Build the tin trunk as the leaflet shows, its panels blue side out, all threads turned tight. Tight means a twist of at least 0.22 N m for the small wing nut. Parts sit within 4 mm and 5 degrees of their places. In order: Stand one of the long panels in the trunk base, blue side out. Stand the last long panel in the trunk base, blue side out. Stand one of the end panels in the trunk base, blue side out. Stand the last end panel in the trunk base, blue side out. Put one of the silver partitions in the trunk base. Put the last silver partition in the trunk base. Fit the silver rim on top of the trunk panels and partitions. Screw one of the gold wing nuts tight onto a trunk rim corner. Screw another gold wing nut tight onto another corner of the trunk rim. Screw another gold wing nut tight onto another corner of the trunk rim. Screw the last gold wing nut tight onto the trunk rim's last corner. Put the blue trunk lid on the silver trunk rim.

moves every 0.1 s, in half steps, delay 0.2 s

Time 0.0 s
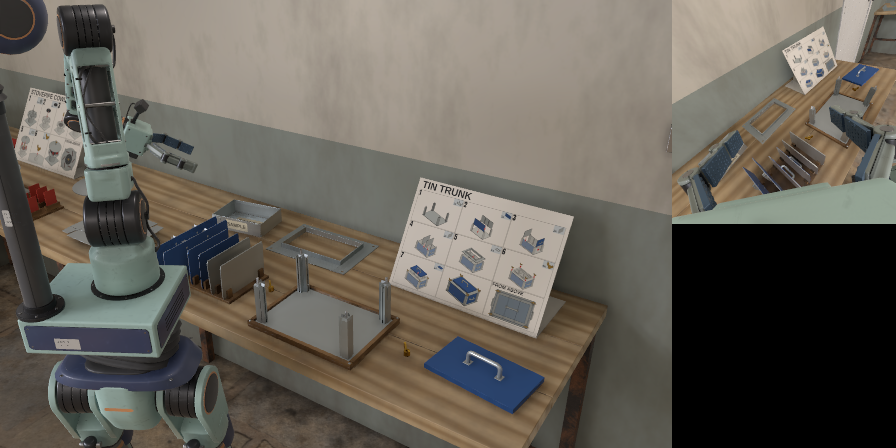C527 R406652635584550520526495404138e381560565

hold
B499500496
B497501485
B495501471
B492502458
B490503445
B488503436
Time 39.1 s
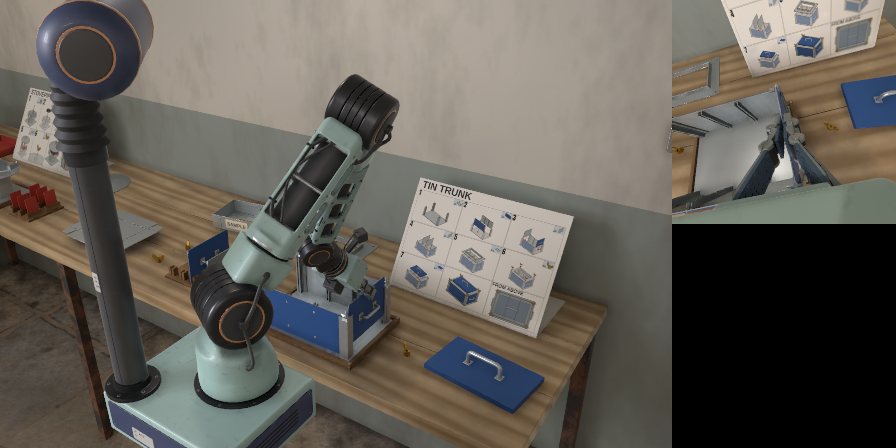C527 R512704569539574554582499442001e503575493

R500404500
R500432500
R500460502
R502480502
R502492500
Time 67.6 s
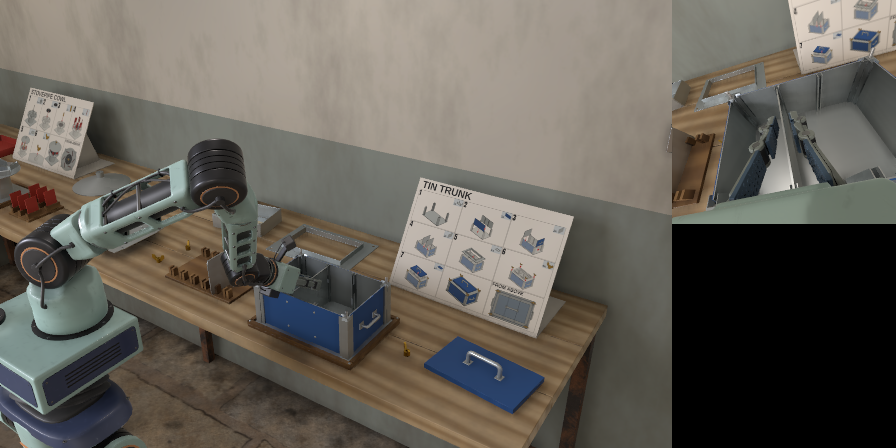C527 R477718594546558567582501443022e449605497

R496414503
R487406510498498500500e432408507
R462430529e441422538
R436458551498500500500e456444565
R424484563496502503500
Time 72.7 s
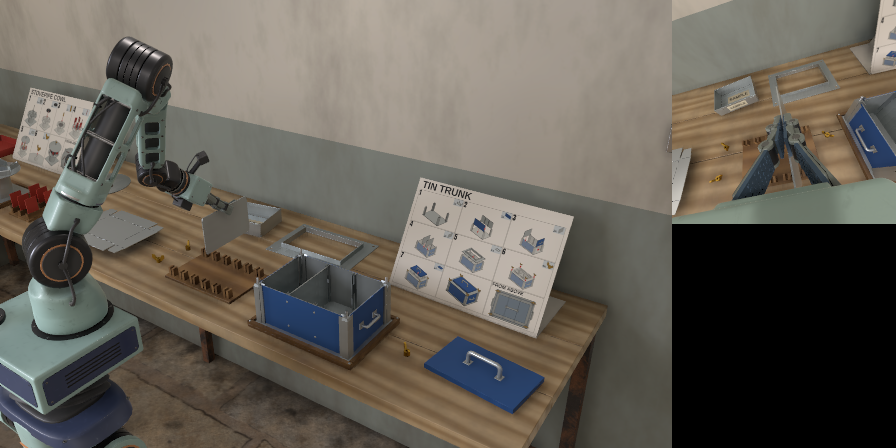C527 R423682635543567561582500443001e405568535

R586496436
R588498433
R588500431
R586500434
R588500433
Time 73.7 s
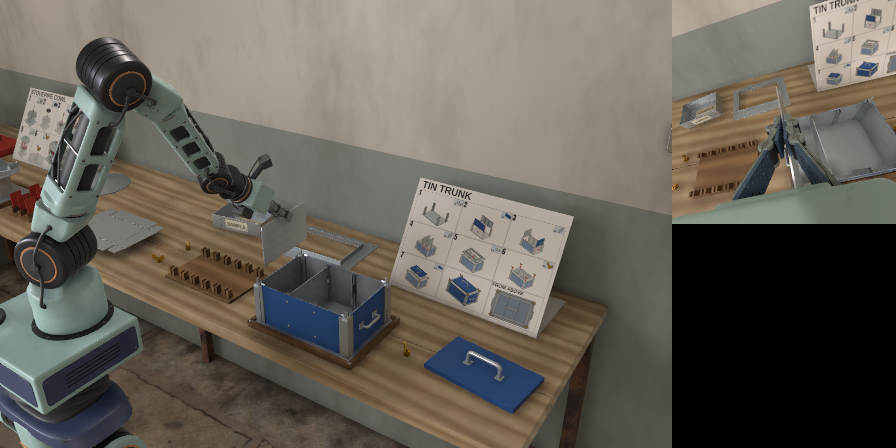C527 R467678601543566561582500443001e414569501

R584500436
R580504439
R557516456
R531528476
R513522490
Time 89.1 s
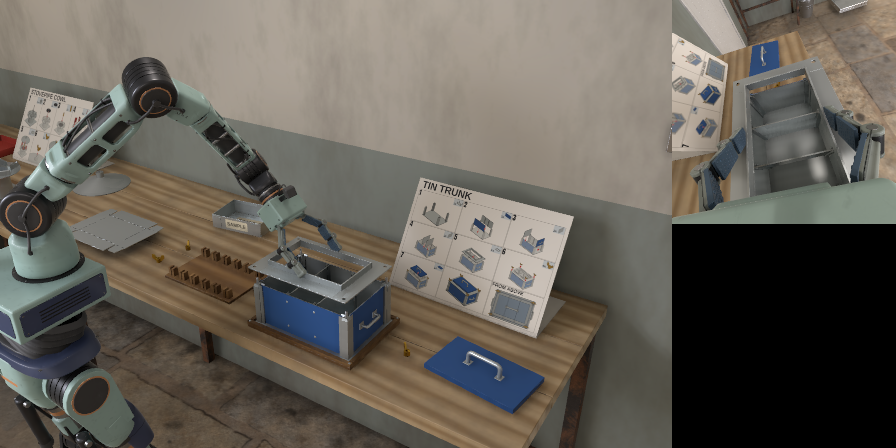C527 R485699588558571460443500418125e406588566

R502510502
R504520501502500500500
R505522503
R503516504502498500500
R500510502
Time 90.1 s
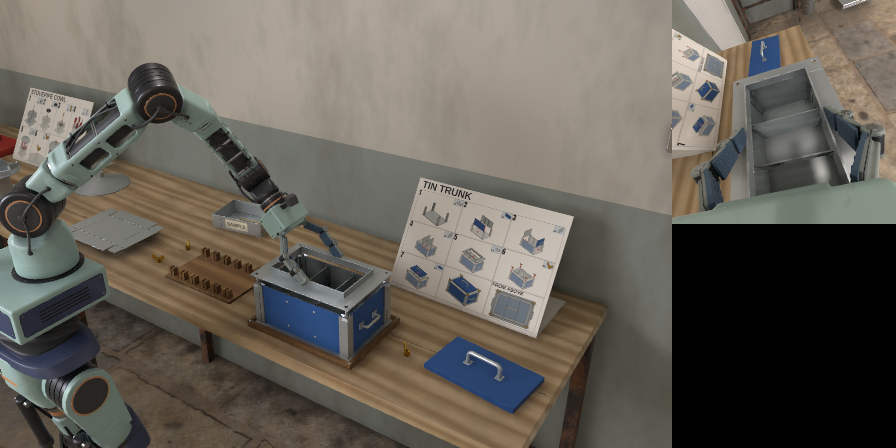C527 R486704588558571461443502418125e409591567

hold
R500506500
R500512500
R500516500
R500514500
R500508500
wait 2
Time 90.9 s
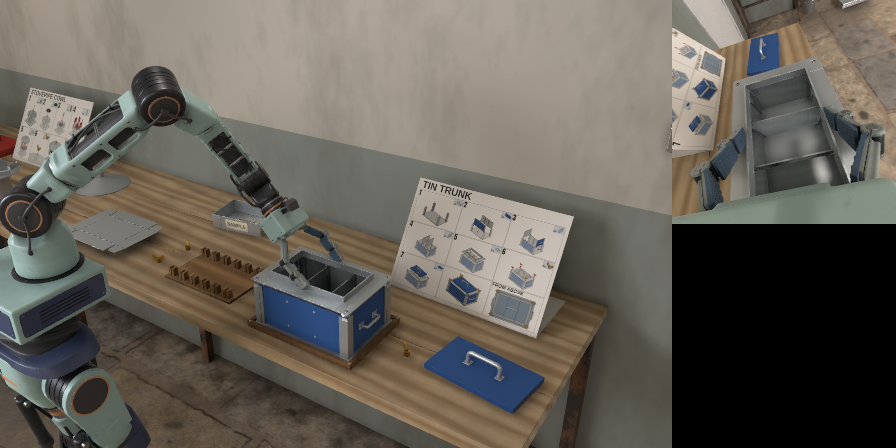C527 R486708588558571461443502418125e410593568

R500502500
R500508500
R498512500
R498510500
R500506500
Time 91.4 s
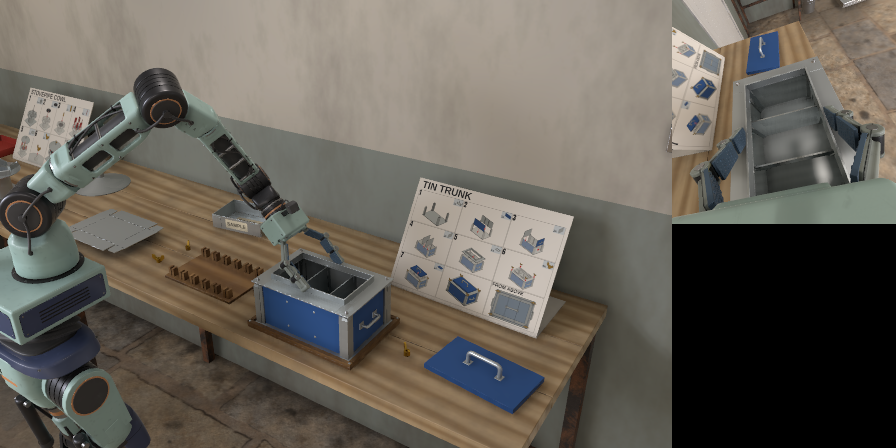C527 R486710588558571461443502418125e411594568

hold
hold
R498498500
R498500500500500500513
hold
R500500500
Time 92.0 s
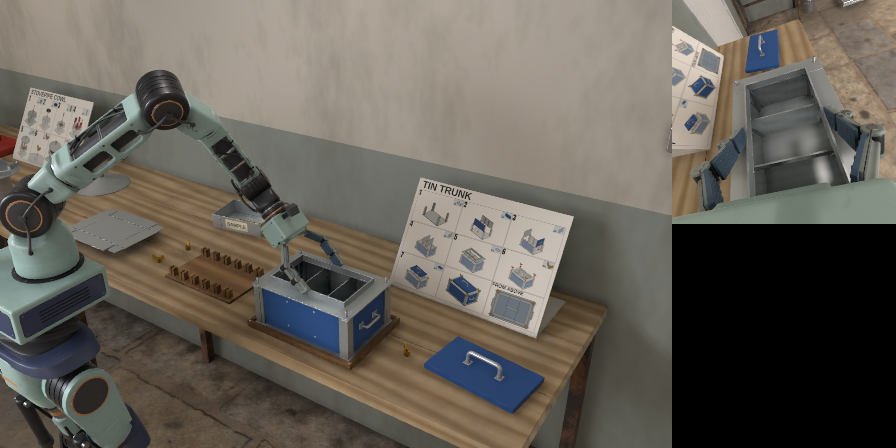C527 R486710588558571461443502418125e411595568

hold
R500494500
R500466500
R496440503500494502500
R484434516501476504500
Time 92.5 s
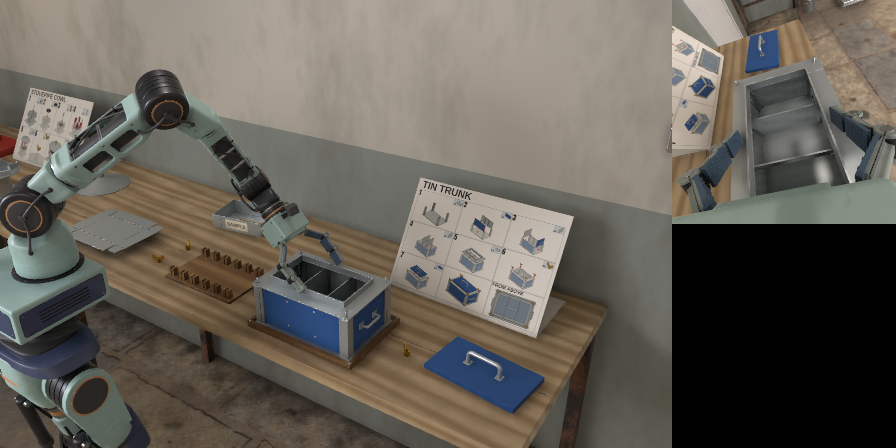C527 R486709588558571461443502418138e410593568

R474446530499456506500e448440463
R469468537499446508500
R467488537499442510500
R465500539499440510500
R466502535501446508500
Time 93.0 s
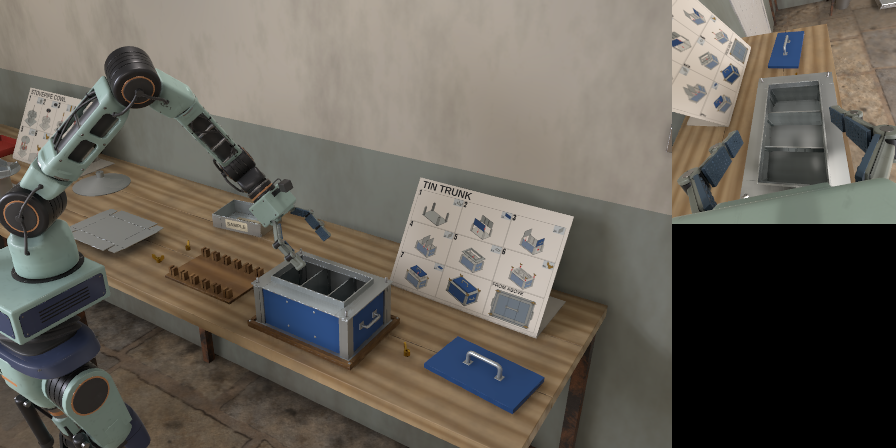C527 R480696595565574483475499403138e397578559

R479502521501466504500
R493500507
hold
hold
hold
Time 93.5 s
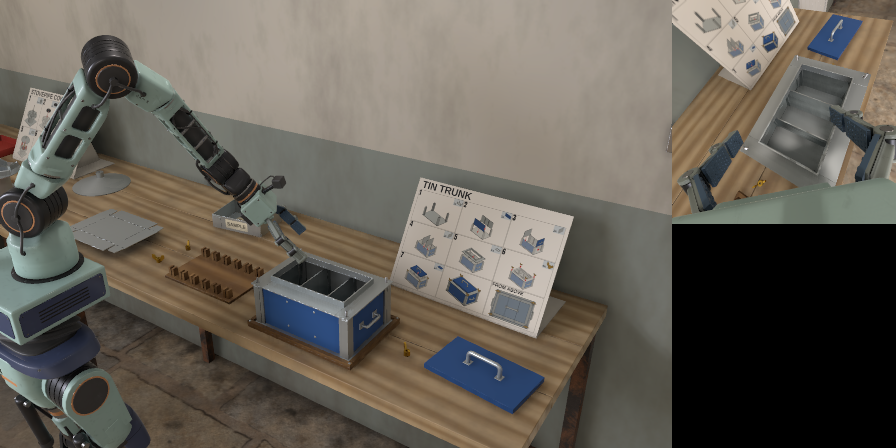C527 R474696601564577503507499400138e393575556

hold
hold
R502500500
hold
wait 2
R484500516501476504500
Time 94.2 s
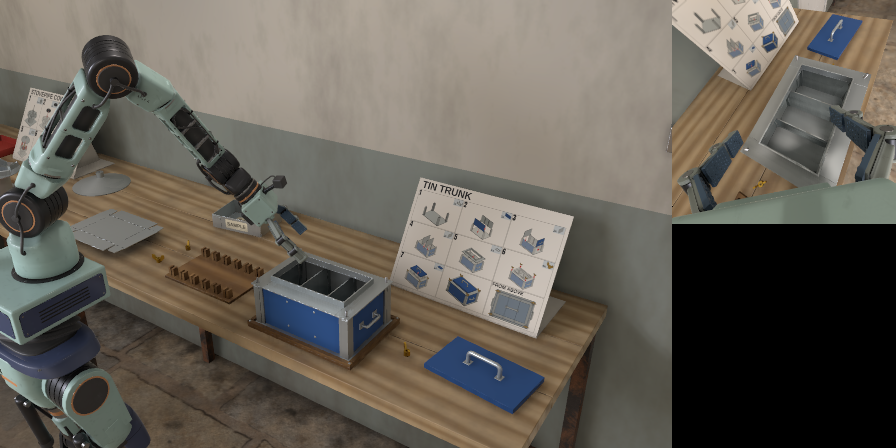C527 R474696601564577503507499400138e393575556

R468500533499450508500
R462500535499440508500
R463502537499438508500
R461502538497438508500
R459502538497438508500
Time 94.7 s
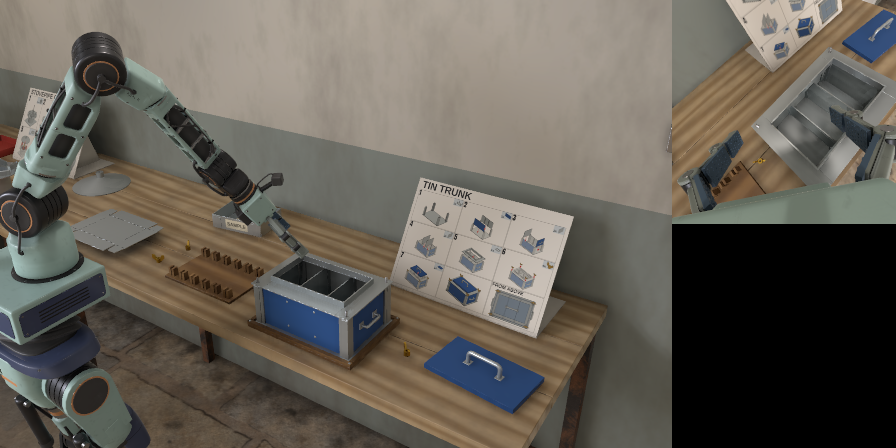C527 R467696608553580527547500412138e389572552

R459502538495438507500
R460500536495436505500
R457500536493436505500
R454502535493436505500
R454506535493436505500
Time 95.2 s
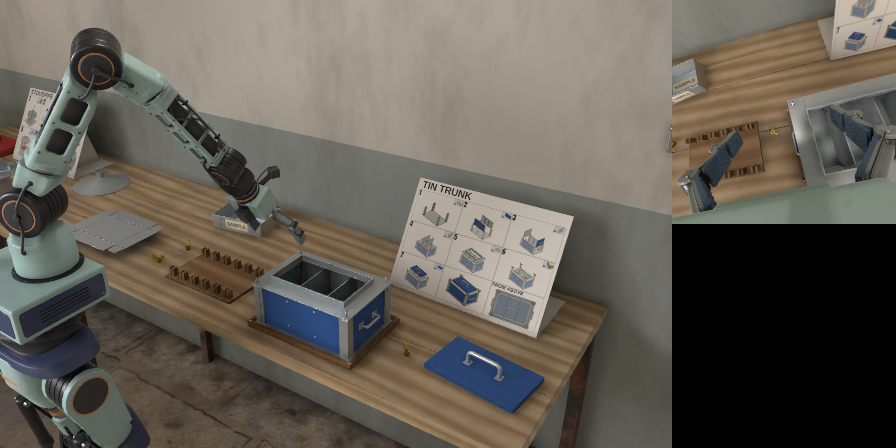C527 R455696619525585547589500454138e387571557

R456508534493434505500
R454510535490434503500
R454512535490434499500
R452512535492432499500
R450512535492428499500
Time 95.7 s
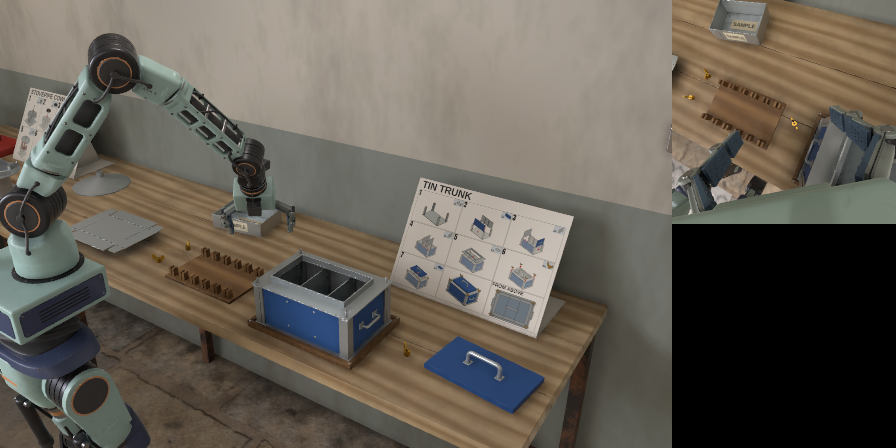C527 R443698628492589545599500516138e394576563

R450514535494428497500e524526531
R450516535493428495500e521524533
R448514533493426493500e514520543
R448514535495426493500e509518547
R448514535495426493500e504518546
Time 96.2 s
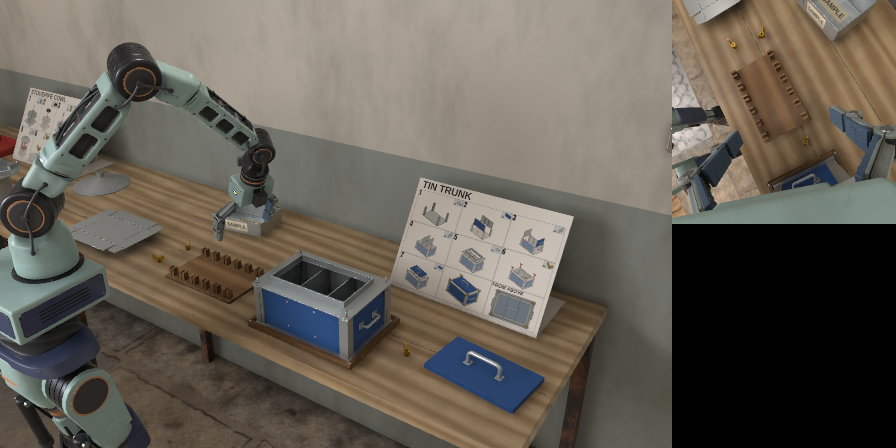C527 R428702637470592524564500577138e399582573

R446514534497424490500
R444514534499422490500
R442514534499422490500
R440516534501418490500
R442516532503420492500
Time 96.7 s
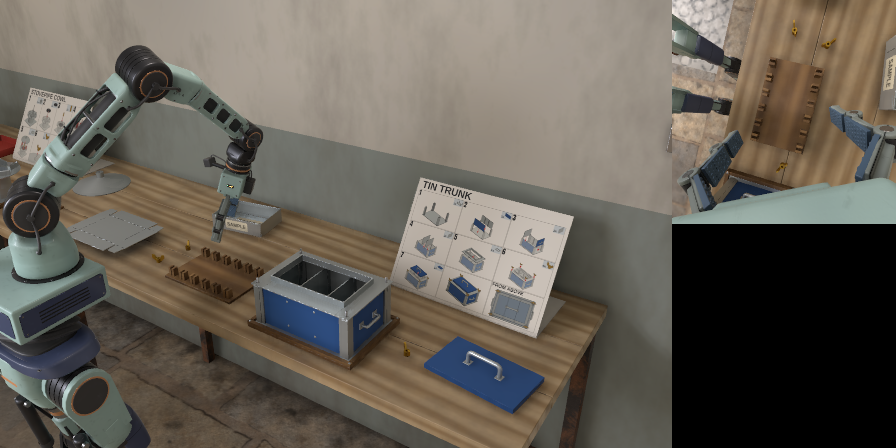C527 R413706647471596499495500600138e399586587

R440514534505418491500e485504538
R438514535505416489500e481502537
R438516533507418491500
R436516533507414493482
R434516533509412495500
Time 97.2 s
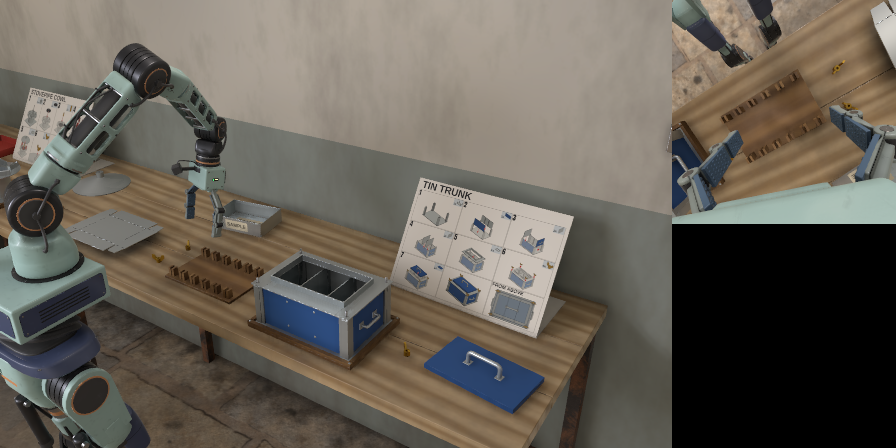C527 R397710655487598485425500566138e394587598

R430516534512412498460
R428516532512410502460e494508517
R427516530513408504460e500512514
R427516530513408504460e500514516
R427520530513410504460
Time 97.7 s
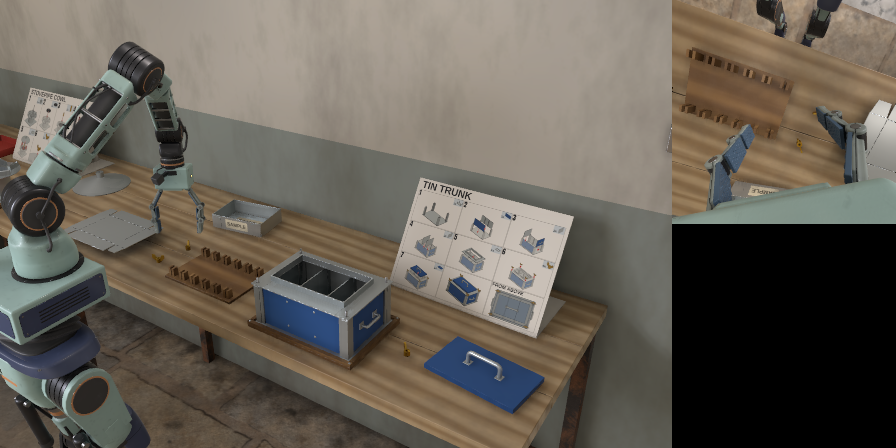C527 R378715664499600490401498485092e390588605

R433534527510418503460
R441548524508426503469
R462550515506454503500
R485542506504482501500
R498526500
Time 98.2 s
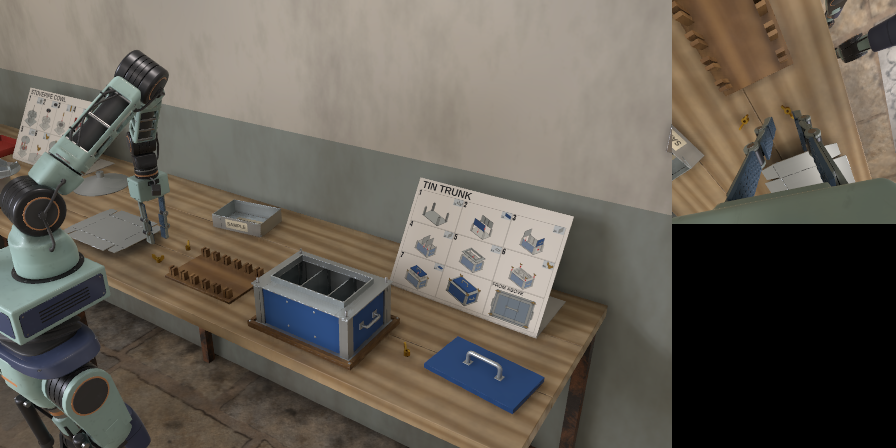C527 R361725671500600499435500424032e390596613

R500512500
hold
hold
hold
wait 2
R501516496
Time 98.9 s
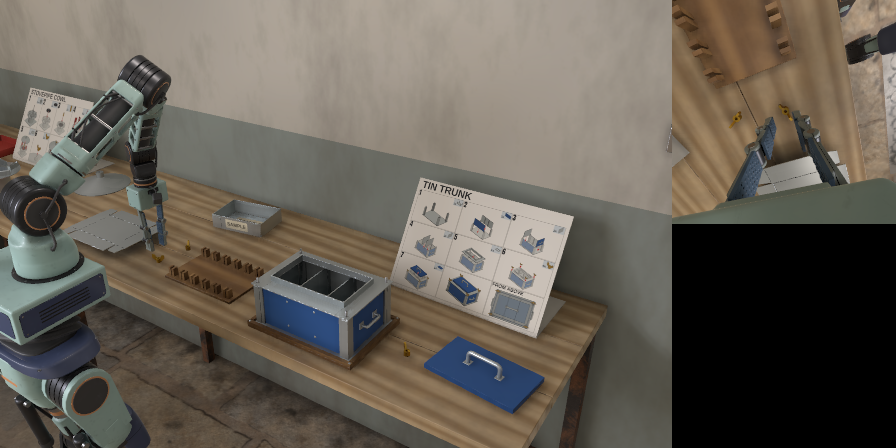C527 R361729671500600500436500423032e390597614

R503534490e509522509
R501536492e510524511
R501528496e504518512
R500518500e499510510
R500510500e499506506
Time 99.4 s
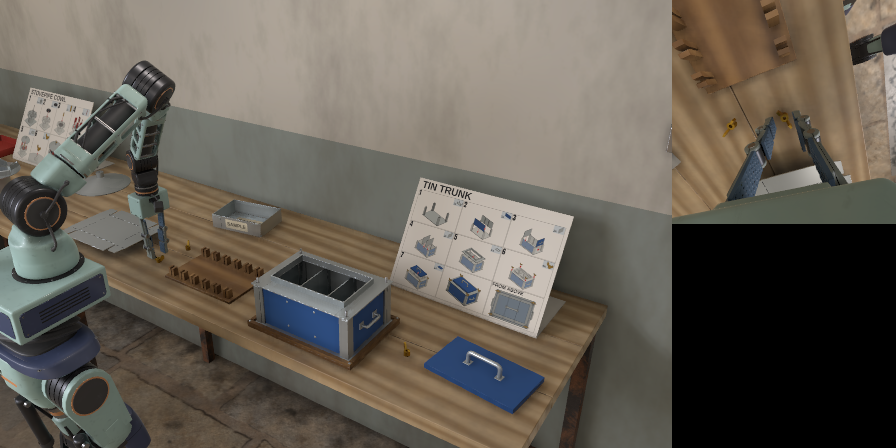C527 R361735669500600500436500423032e391602617

Re500502502
hold
hold
R500500500498500500468
hold
hold
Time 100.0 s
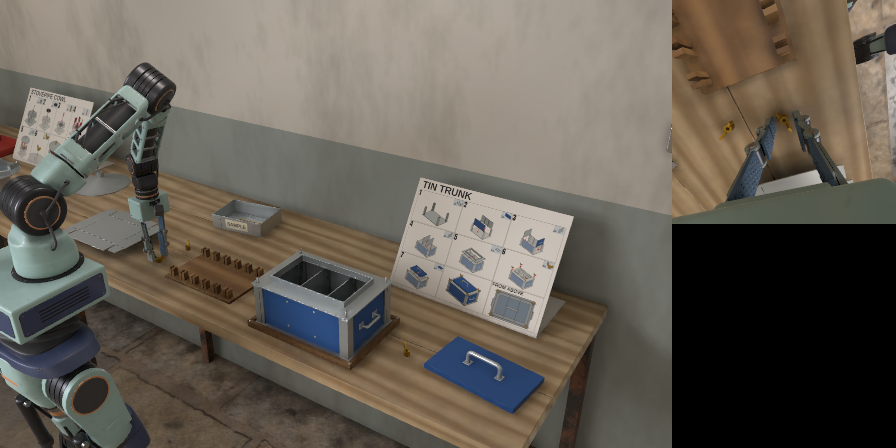C527 R361737669500600500436500423032e391603617

hold
hold
hold
hold
hold
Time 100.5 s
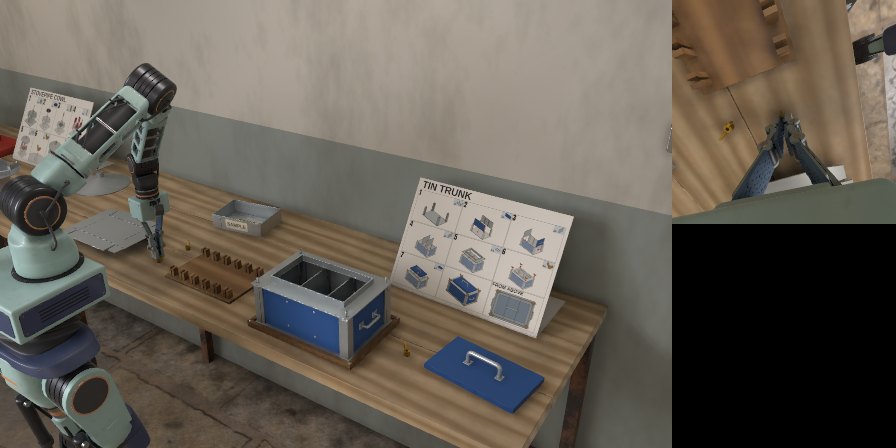C527 R361737669500600499436499423003e391603618

hold
hold
R500474500
R502446500
R507420495502496500500
R516412486500492500500
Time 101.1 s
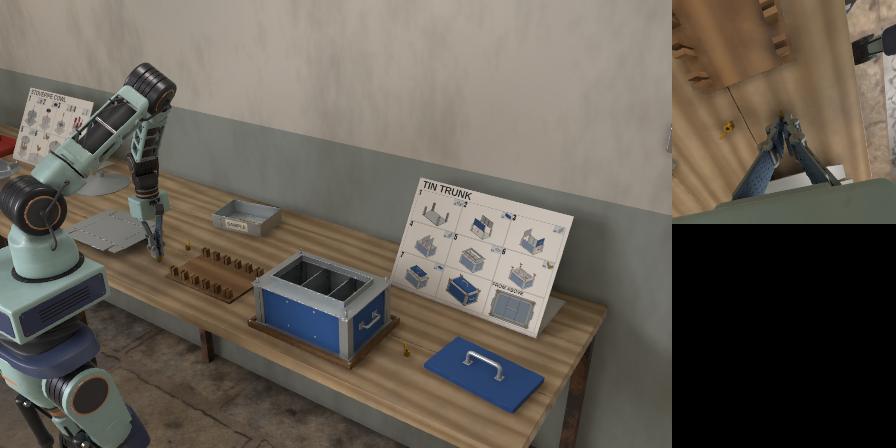C527 R361733669500600499436500423003e391599615

R534422467498482500500
R554438450498470500500
R568458436500464500500e536474410
R573472429500462500500
R577480429498460500500
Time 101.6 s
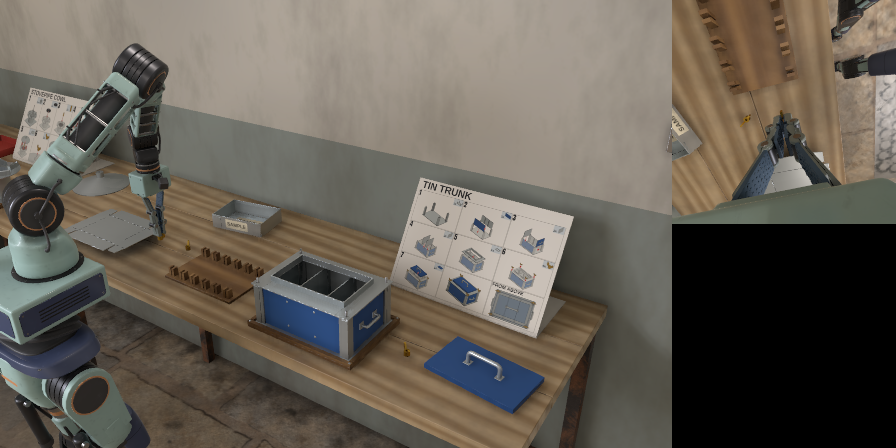C527 R370713661500600500450500413003e395586595

R575480431498460500500
R575480429498460500500
R575480429500462498500e518498411
R575480429500460498500
R573480429498460498500
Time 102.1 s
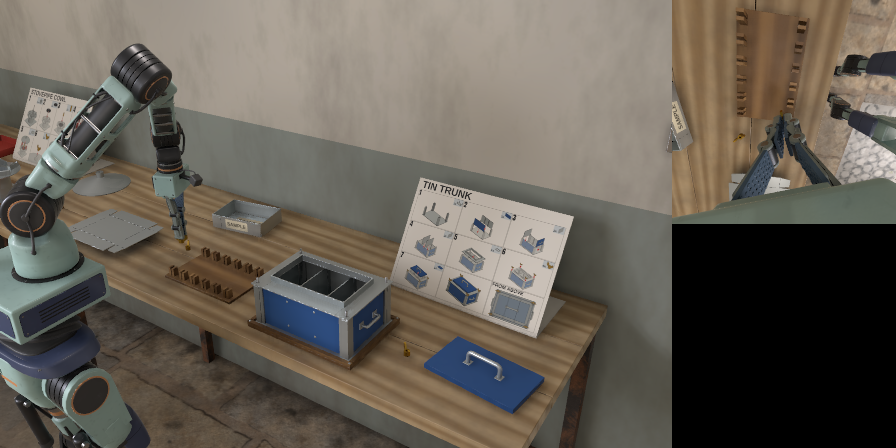C527 R391707641500600500486500401003e402583569

R575480429498460500500
R575480429498460500500e504512413
R577480427498460498500e502516415
R577478427500460498500e499518419
R575478429500460498500e496520424
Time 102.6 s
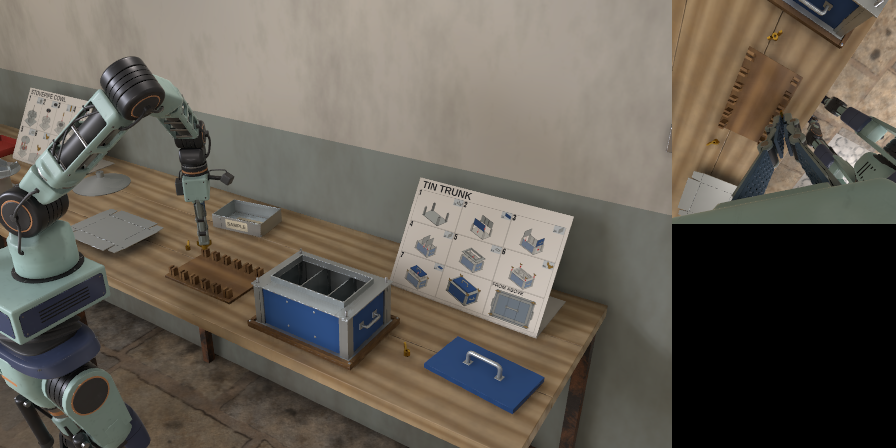C527 R411701622499600500523500403003e403586545

R575480429498460498500
R573482429498460498500
R575484427498460498500
R573490429498460500500
R568498434498462500500e504538453
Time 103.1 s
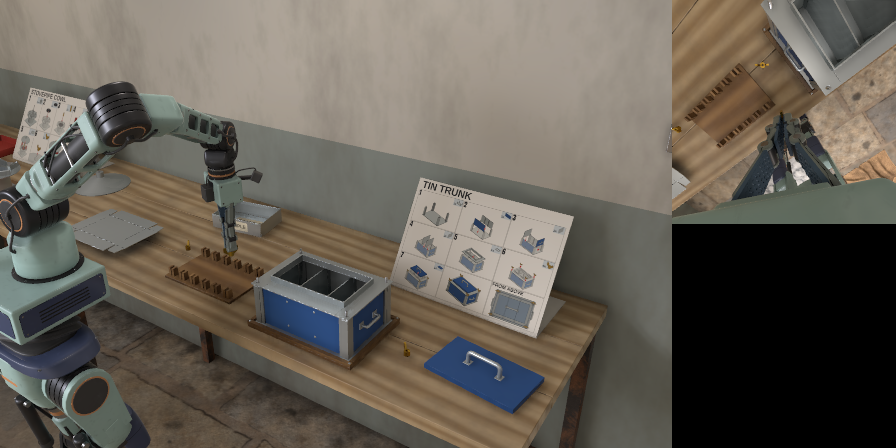C527 R432695602500600500558500419003e401592525

R550516453500472498500
R527528476500486498500
R511522490498492498500
R504510497
hold
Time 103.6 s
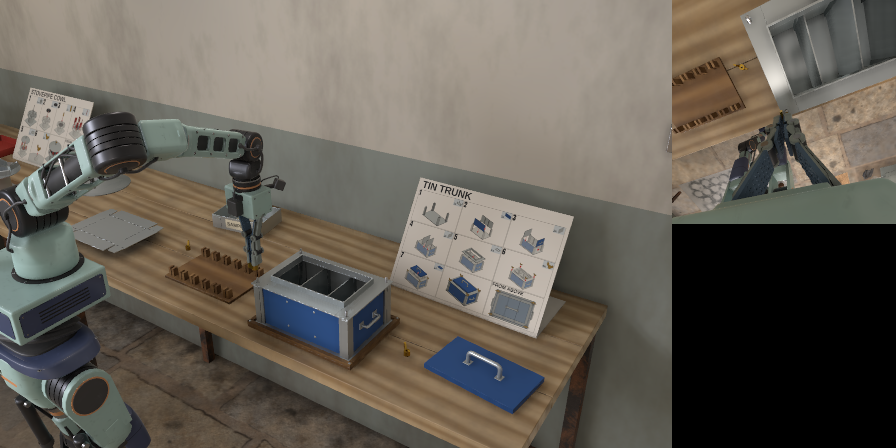C527 R446698590499600500577501436003e403600518

hold
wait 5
R498500500
hold
hold
hold
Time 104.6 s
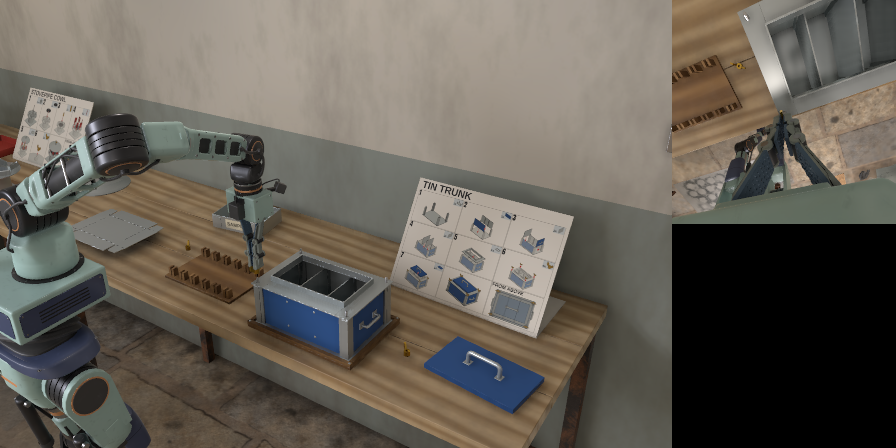C527 R446699589500600500577500436003e403600518

R502508500
R502516500
R502516500
R500510500
R500508500
R500510500
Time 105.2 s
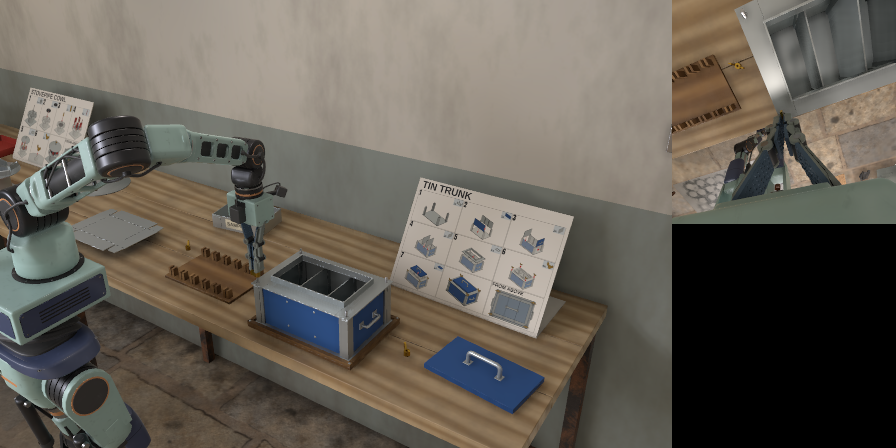C527 R446702589500600500577500436003e404601518

R500510500
R500510500
hold
R500502500
hold
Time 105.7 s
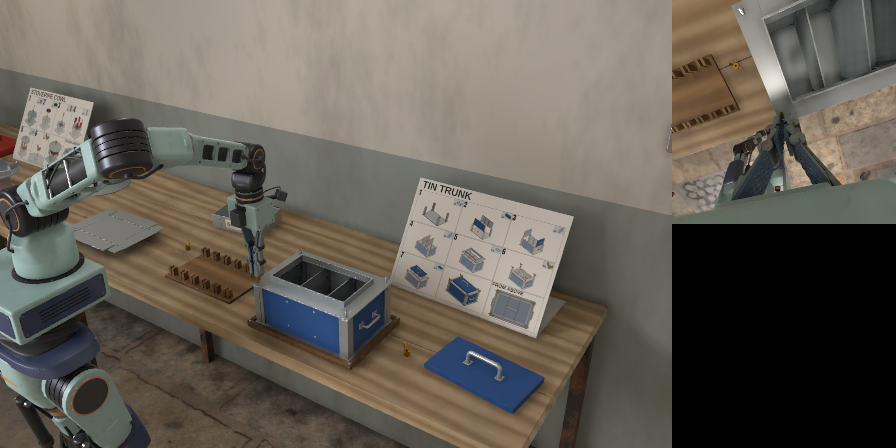C527 R446704589500600500577500436003e405602518

hold
R500502500
R500506500
R500506500
R500504500500508500500
R500504500500546500500
R500504500500588500500e494476517
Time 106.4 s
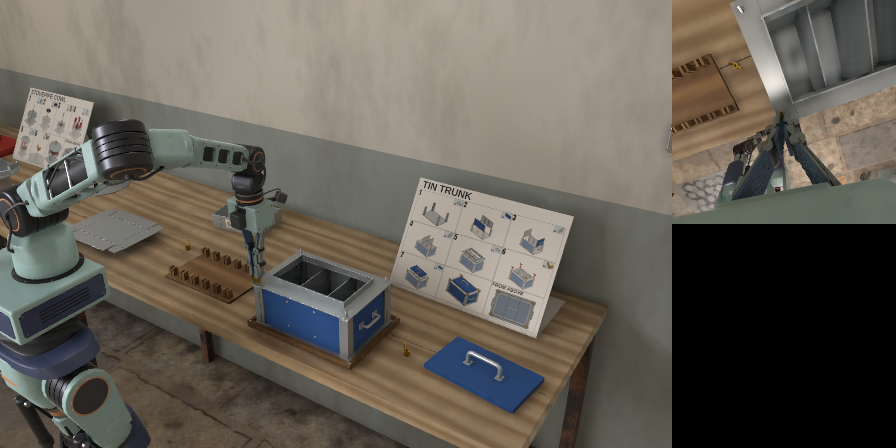C527 R446705589500600500577500436003e405602519

R500502500500606500500
R500502500502612500500
R498502500502612500500
R498502500500608500500e488468530
R498502500500608500500
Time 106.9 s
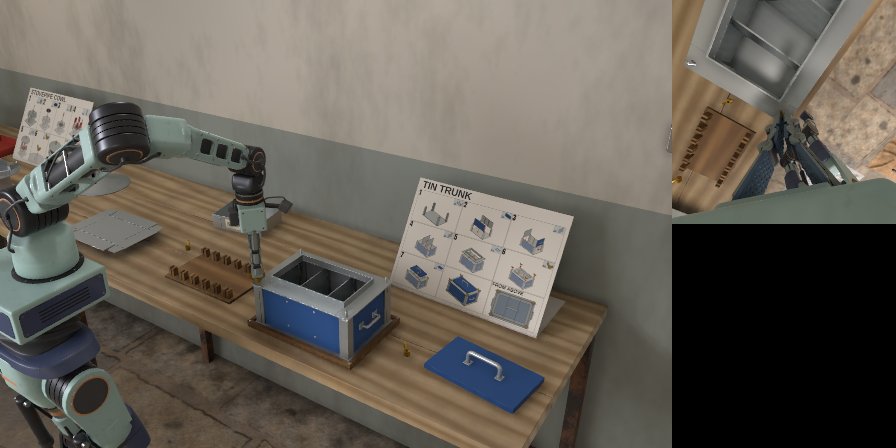C527 R446705589500600500501500400003e402593525

R498500500500610500500
R498500500500610500500
R498500500500610502500e489474536
R498500502500610502500
R496500503500608500500
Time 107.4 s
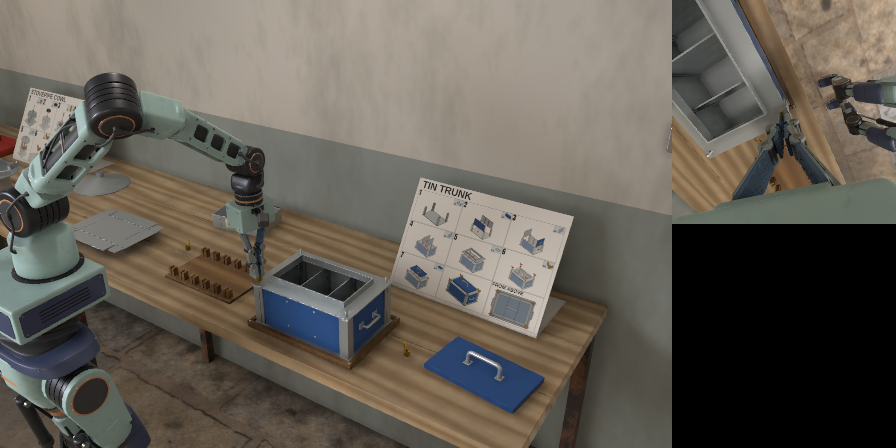C527 R446705589500600500415500448003e399585535

R498500502500608500500e488478534
R498500502502610500500
R498500502502608500500
R498500502502610500500
R498500502502606500500e490486532
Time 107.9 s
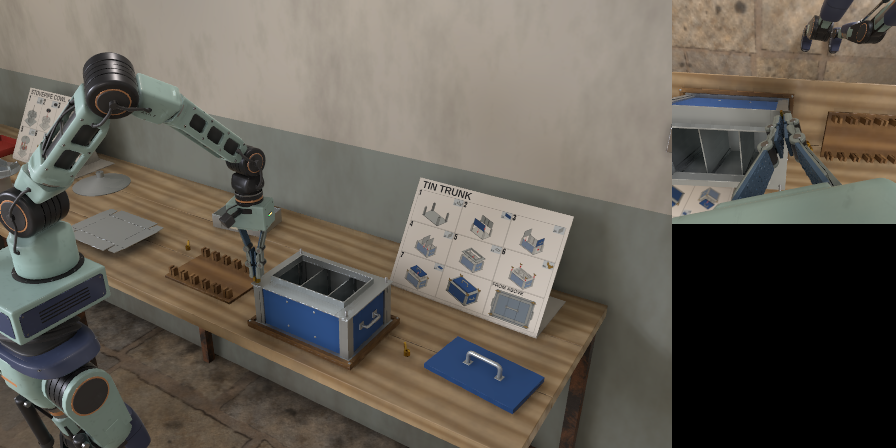C527 R446705589500600500412500548003e395578546

R498500502502608500500
R500502502500610500500
R500502502500610498500
R500502500500608498500e490490530
R500502500500608500500
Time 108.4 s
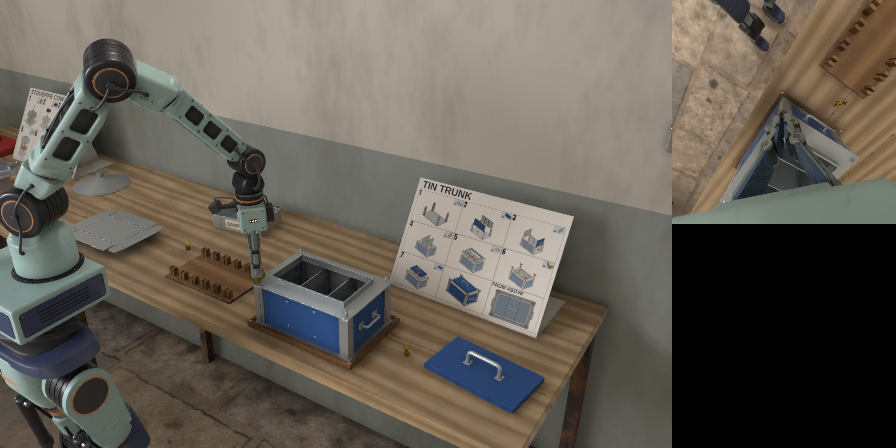C527 R446705590499600500497500600003e392575556

R500502500500608498500
R500502500500610498500
R500502498500610498500
R500502498500608500500e491498525
R499502496500610500500
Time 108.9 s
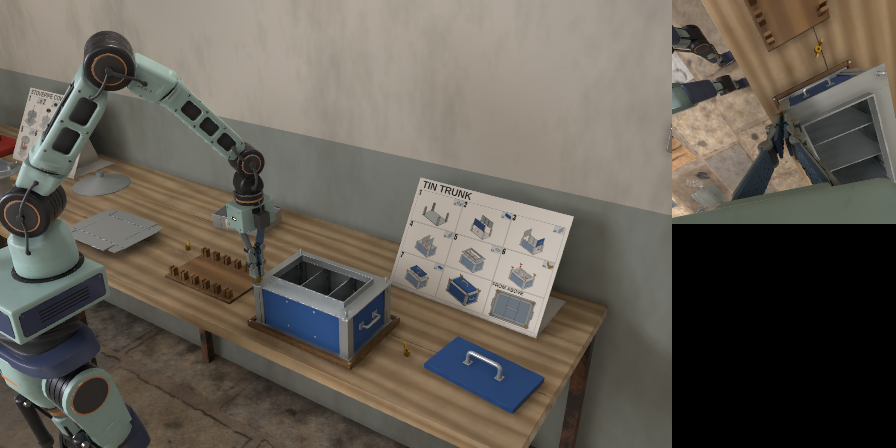C527 R446705590500600500584500554003e390573564

R499502496500608500500
R499502496500610500500
R499502496500600500514e493498523
R499500496500564500500
R499500496
